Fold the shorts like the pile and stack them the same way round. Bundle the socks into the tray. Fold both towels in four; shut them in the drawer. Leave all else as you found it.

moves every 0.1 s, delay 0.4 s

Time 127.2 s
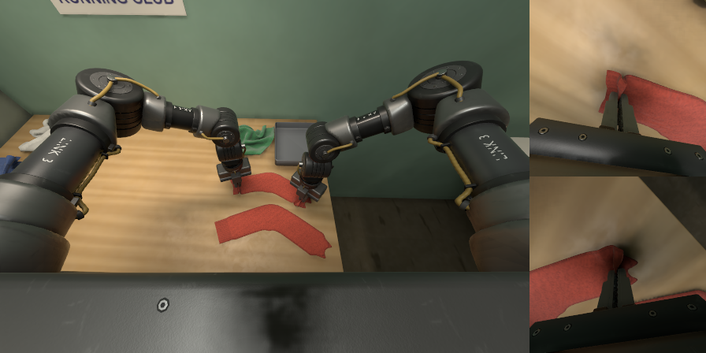C557 R534665331500600500577500436003e583558330 L472665346500600500596500529004e424562332 E500557

R500475497 L500476496
R501476495499499500500e501477499 L500475494
R501478492e502478499 L500477492
R500481491500499500500 L500481490500499500500
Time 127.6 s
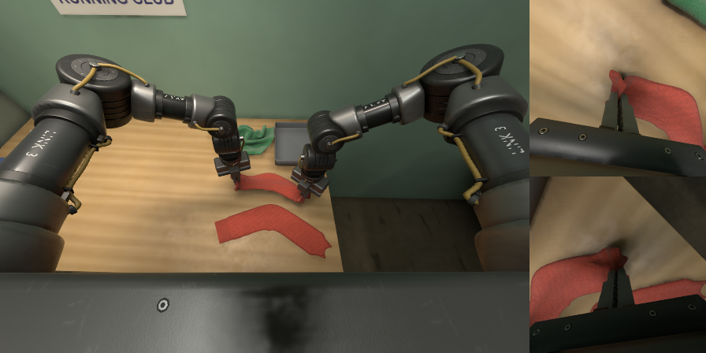C557 R534655331500600500576500435003e584551331 L472655346501600500596499529004e421555332 E500557

R500487489 L500487488
R501492487 L500492485
R501496483500499500500 L500496481499499500500
R501498480 L500498477
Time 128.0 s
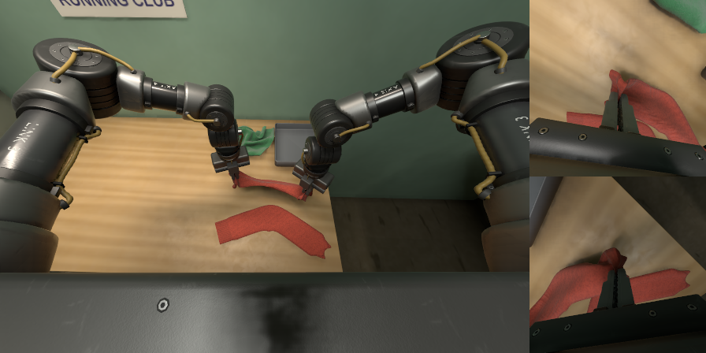C557 R534647328500600500577500436003e585544330 L472647343501600500595499530004e419550332 E500557

R500499479500499500500 L500499476500499500500
R500502480499499500500 L500502477500499500500
R500506481 L500507479
R501511483499499500500 L501511481500499500500e504505501
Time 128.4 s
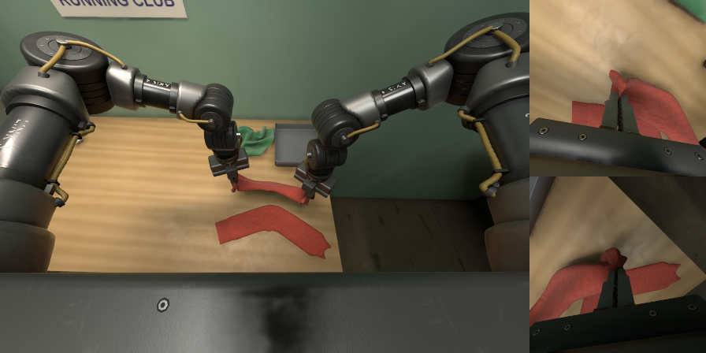C557 R535644321500600500577500437003e585542330 L472644335501600500595499531004e417548331 E500557

R501515484500498500500 L501515482e505509501
R501518484 L501517482500499500500
R501519483 L500519482
R500518484500499500500 L500518482500499500500
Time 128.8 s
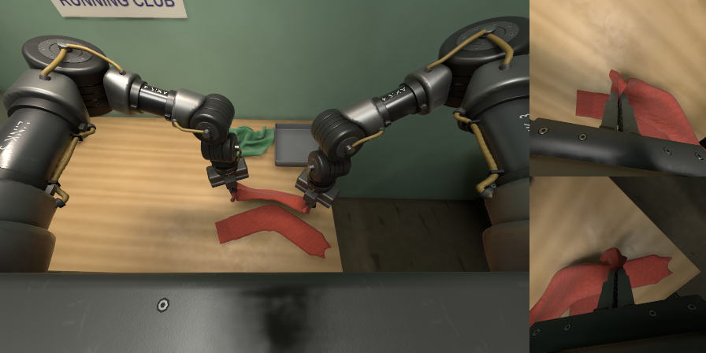C557 R535646314500600499578500437003e584545330 L472646327501600500595499532004e418550332 E500557

R500518485 L500518483
R500517485500499500500 L500517483500499500500
R501517484e491515501 L500517483
R501516484500499500500 L500516483500499500500
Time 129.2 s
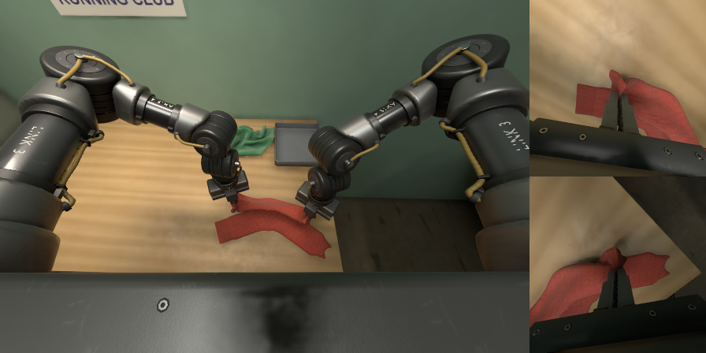C557 R535652307500600500579500439003e582552331 L472652320501600500594499533004e420555332 E500557

R501516485 L500516483500499500500
R500516485500499500500 L500517483
R500517486 L501517483500499500500
R501514489500499500500 L501514487500499500500
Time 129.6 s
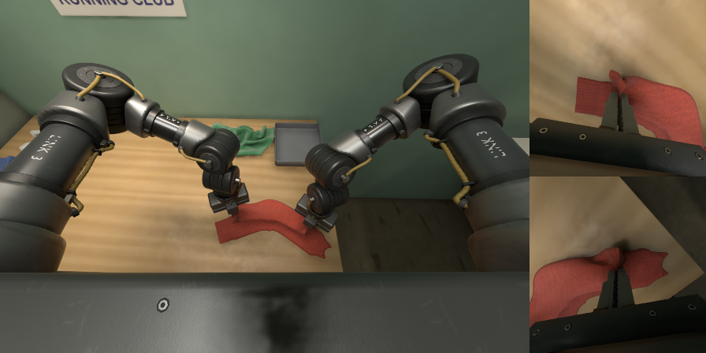C557 R535659301500600500580500440003e578558331 L472659313501600500594499534004e421562332 E500557

R501510492 L500510491
R500506495 L499506495
R500503498
hold
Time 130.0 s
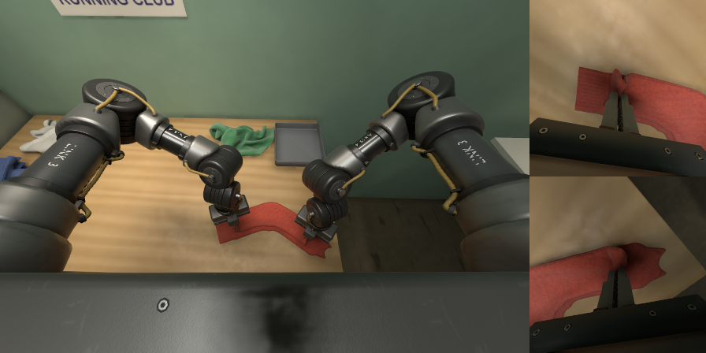C557 R535665295500600500580500441003e576566331 L473665306501600500593499536004e424569331 E500557

hold
hold
hold
hold
hold
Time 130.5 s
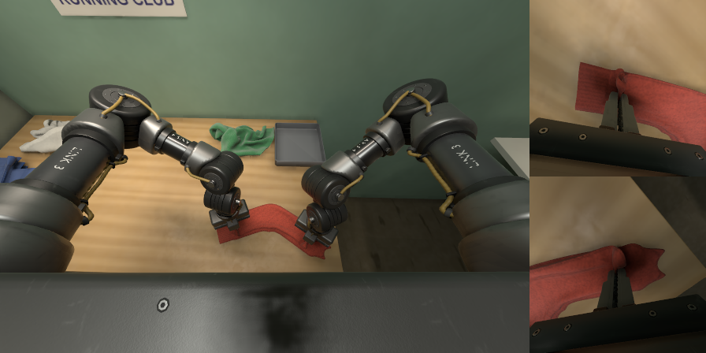C557 R535666294500600500581500441003e576568331 L472666305501600500593500536004e424570331 E500557

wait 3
R500499499
R500497499
R501493499
R503490498
R504488498
R504488497
R504487496
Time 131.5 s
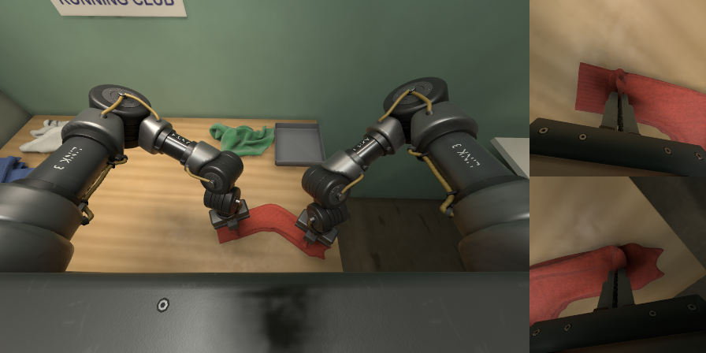C557 R536665294500600500580500441003e576566331 L472666305501600500593500536004e424570331 E500557

R504487496
R505488496
R505490497
R502496499
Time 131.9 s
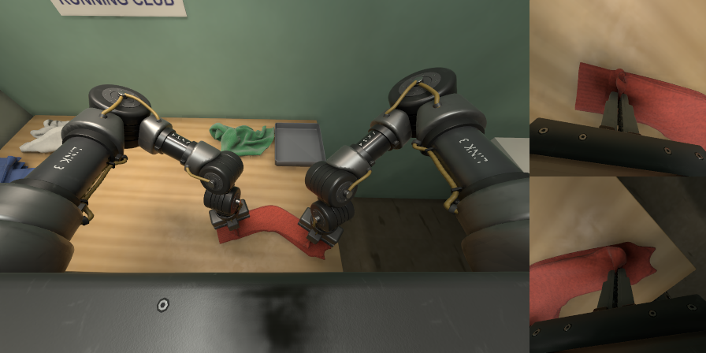C557 R537659293500600500580500441003e576562331 L472666305501600500593500536004e424570331 E500557

R499503501
R495509503
R493513504 L500501500
R493514505
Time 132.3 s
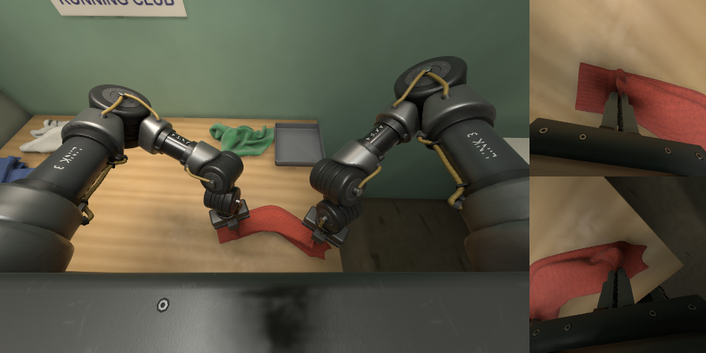C557 R539655292500600500581500441003e576558332 L472666305501600500593499536004e424570331 E500557

R493513505
R493512505
R493512505
R493511505
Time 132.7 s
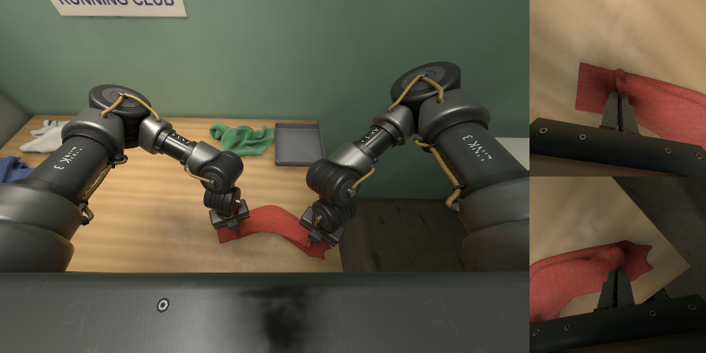C557 R537659293500600499581500441003e576562331 L472666305501600500593499536004e424570331 E500557

R493511505
R494509504
R496507503e493502499
R498504502e496499500
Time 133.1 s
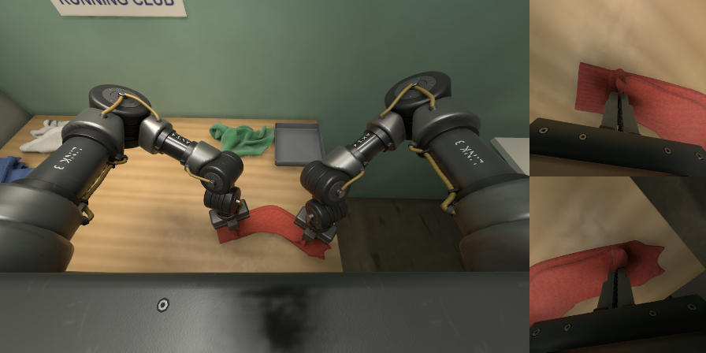C557 R534664296500600499581500441003e575565331 L472666305501600500593500536004e424570331 E500557

R499502501
hold
hold
hold
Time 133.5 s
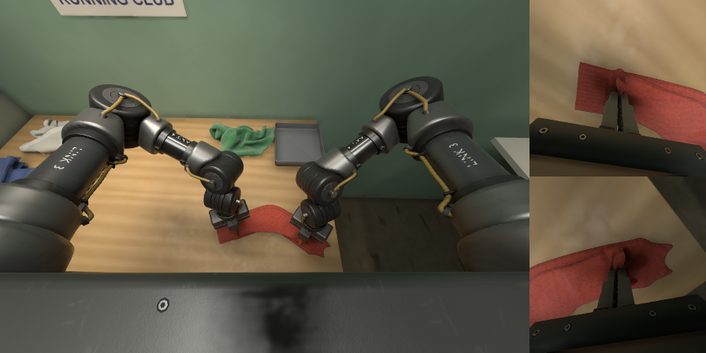C557 R532666297500600500581500441003e573566331 L472666305501600500593500536004e424570331 E500557

R500502500 L500502500
R500505501 L500505500
R499506501 L500506500
L500505500
R500502500
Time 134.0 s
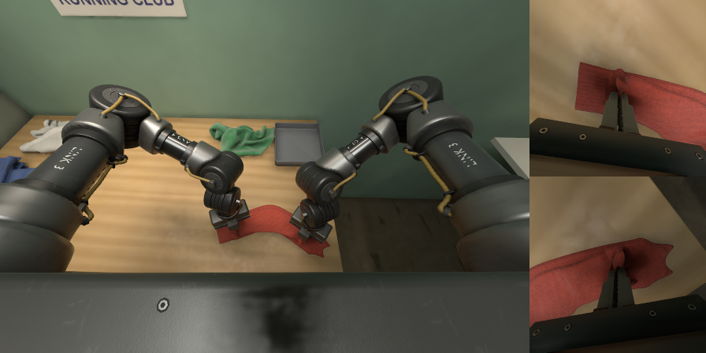C557 R532666297500600500581500441003e573567331 L472666305501600500593500536004e424570331 E500557

L500502500
R501502500500500500512 L500502500500500500511
R503502498 L498502499
R505501497500500500518 L497501498500500500511
R505501496 L496501498
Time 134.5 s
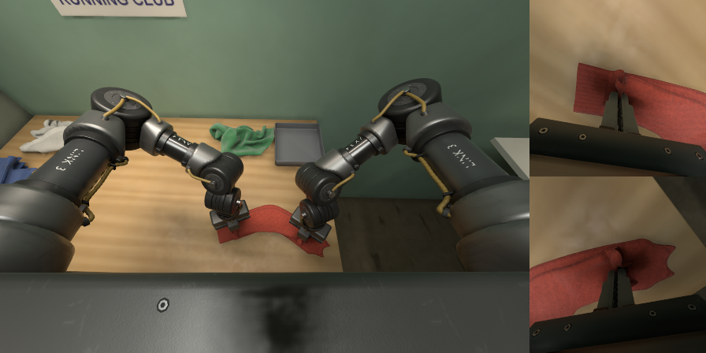C557 R532667297500600500581500441003e573568331 L472668305500600500593500536004e424571331 E500557

R505501496500500500507 L496501499500500500507
R505501496 L496501499
R505501496500500500508 L496501498500500500506
R505502496 L496501498
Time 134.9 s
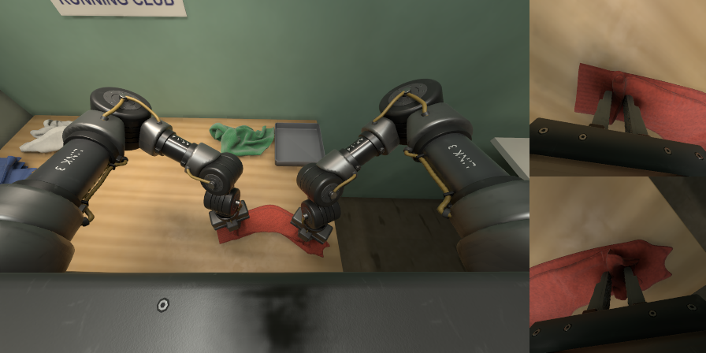C557 R533667296500600500581500441023e574568331 L472668305501600500593499536020e423571330 E500557

R505502496500500500507 L496501498500500500506
R505501496 L496501498
R506501496500500499507 L496502498500500500507
R506501496 L496502499
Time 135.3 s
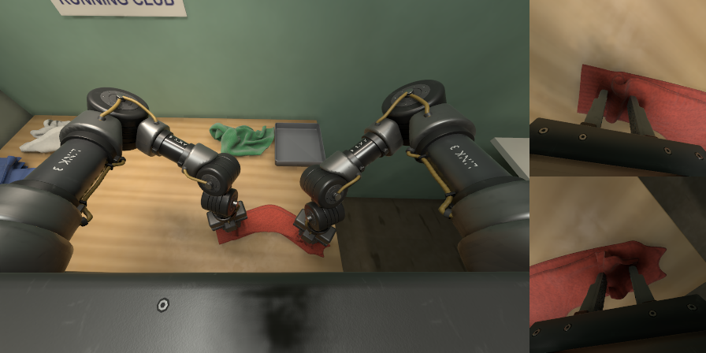C557 R535667295500600500581500441038e576569330 L470668304501600500593499536033e422571330 E500557

R505501497500500500508 L496501499500500500506
R505501497 L496501498
R504501497
L499501499
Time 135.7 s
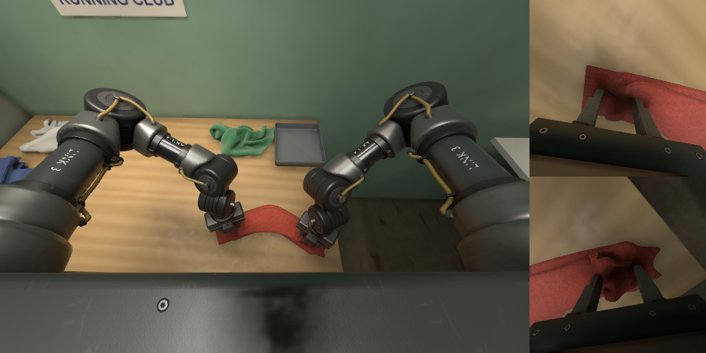C557 R537668293500600500581500441052e577569330 L468668304501600500593499536046e420572330 E500557

hold
hold
hold
R500494500e502499500 L500495500
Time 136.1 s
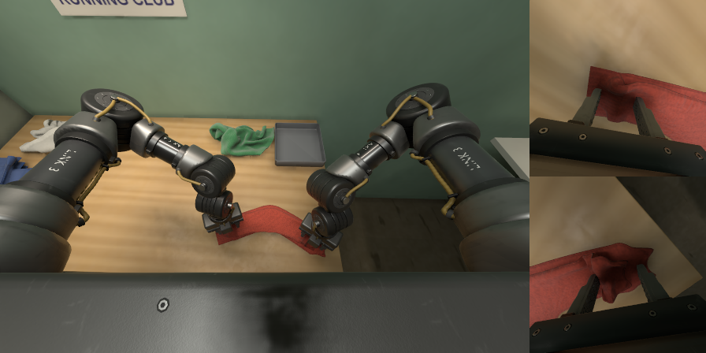C557 R539667292500600500581500441060e578569330 L467668303501600500593499536052e419572330 E500557

R500487501e504496500 L501487500
R500478502e503486502 L500478501500501500500
R500472503500499500500 L499472502500503500504
R501470508500497500500 L495470505500504500500
R502472515500496499500 L491471509500505500506
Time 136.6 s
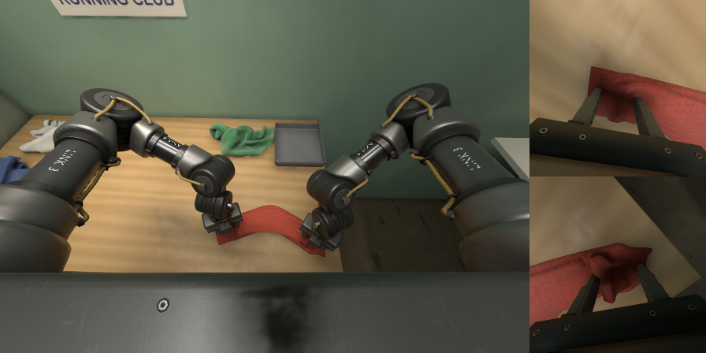C557 R539665292500600500581500441060e579569330 L467666303501600500593499536052e419569330 E500557

R503474524500496500500 L486474514499506500500
R503477529500496500500 L483477517499506501500
R503482528 L484482516500505500500
R503488522500498500500 L487488512500504500500
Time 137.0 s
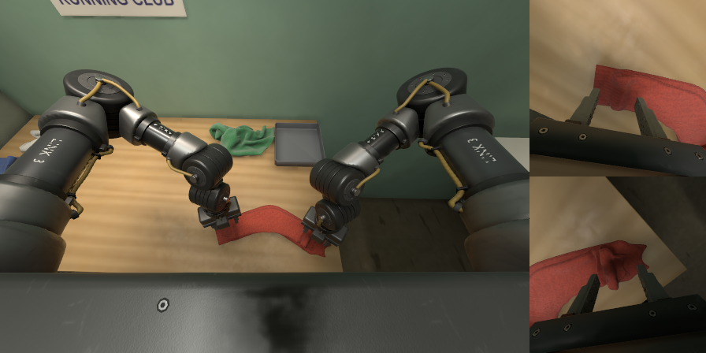C557 R539654295500600500582500443060e581557331 L466655305501600500595499532059e417559331 E500557

R502495513 L492494507
hold
R500501500
hold
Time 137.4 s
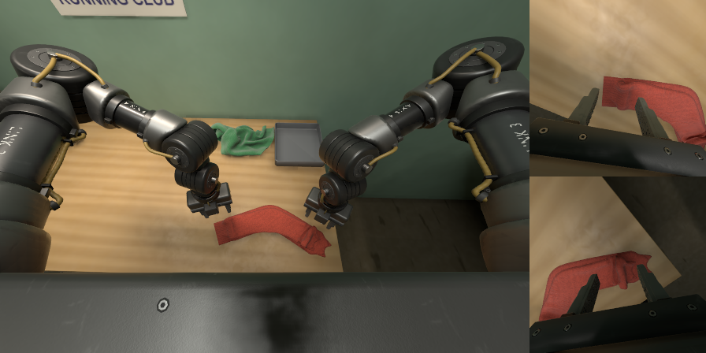C557 R540645305500600500585500447060e589548329 L460646311501600500597499525059e407550329 E500557

hold
R490502501500498500500 L496500502
R479504503500495500503 L492499504500499500500
R467505504500492500500 L485496507
